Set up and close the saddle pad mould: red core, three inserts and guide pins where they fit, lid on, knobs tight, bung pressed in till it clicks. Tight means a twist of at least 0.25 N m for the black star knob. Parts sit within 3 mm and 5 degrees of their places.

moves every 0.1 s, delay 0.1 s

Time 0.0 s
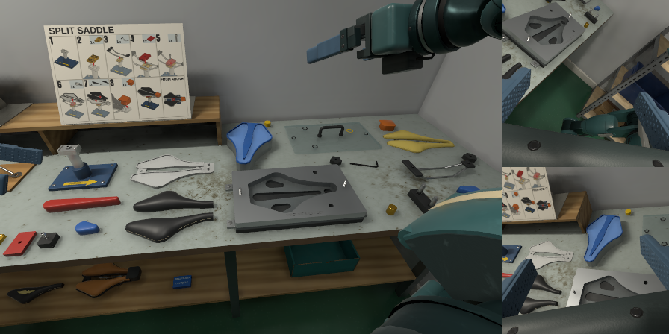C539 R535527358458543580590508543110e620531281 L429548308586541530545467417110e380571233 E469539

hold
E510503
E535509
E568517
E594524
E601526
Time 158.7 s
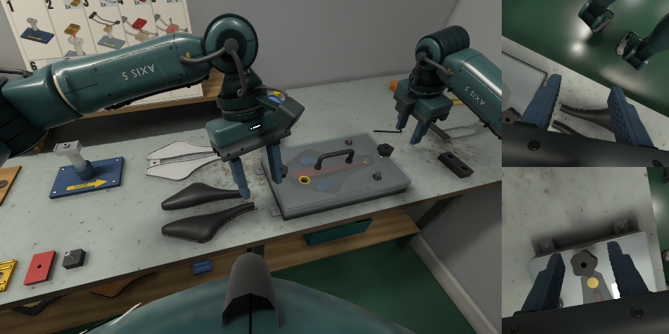C547 R598595369524596513537503407046e608558291 L501580312526592472421504439051e413546309 E500547

R504491501504456494500 L478499494492463491500
R504491501505457494500 L477499502493464490500
R503491501506457495500 L476500510495466489500
R502491500506457497500 L475501515497467489500
R502491500506458498500 L474501519499467489500
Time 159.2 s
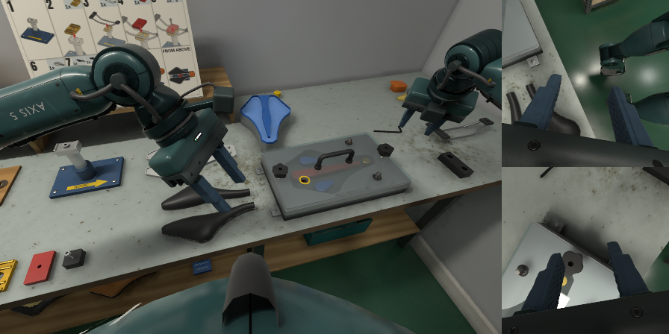C547 R600591370513592538593502463046e619556278 L488580312556582490477504403051e386551290 E500547

R501491500506459499500 L473501521499467489500
R500491499506460501500 L472501522499467489500
R500492498506461502500 L471502524500467489500
R501491498506462503500 L470503527501468490500
R500491497506462504500 L469504529502470490500
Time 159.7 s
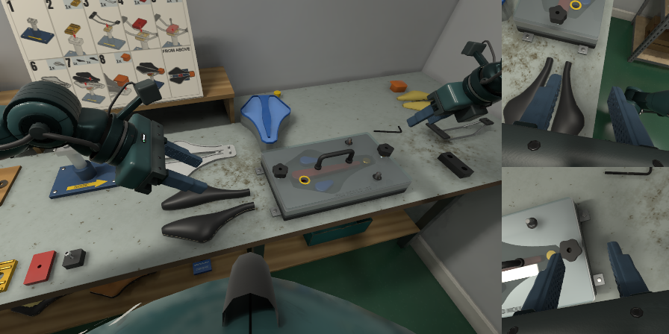C547 R600586369479587545593503537046e624554271 L473581324566569529539502408051e371551269 E500547

R500492496506462504500 L471505529503472491500
R500492496506462503500 L473506528503475493500
R500492496506464503500 L479505524503481495500
R501493496505468503500 L484504518502486497500
R501495496504475502500 L491502510501492498500
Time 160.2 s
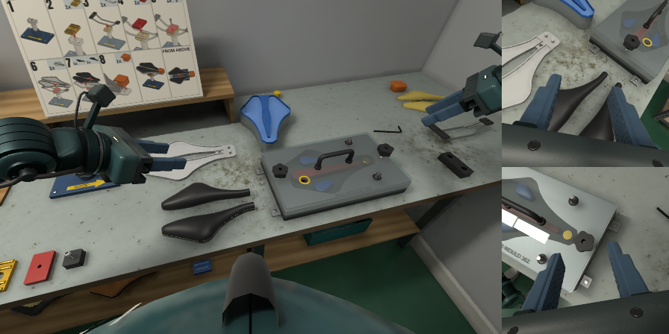C547 R600581367447580529549501587046e619554279 L459583338555558560574498433051e368551261 E500547

R500496497503483501500
R500498498501491500500
R501500500500497500500
hold
hold
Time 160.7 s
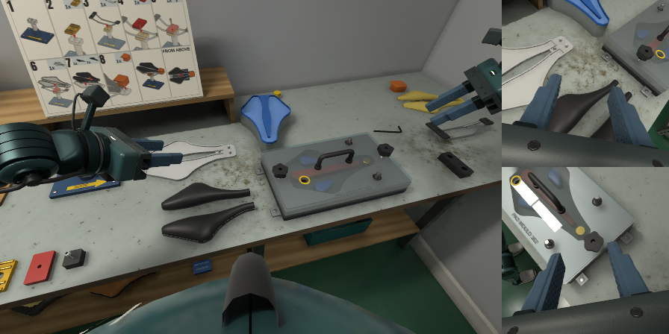C547 R600580366440578519528499596046e616553284 L457584339553557563577498437051e368552260 E500547

L500500500
B501498504
B502494511
R500500500 B504489519
B506484526
B508480533
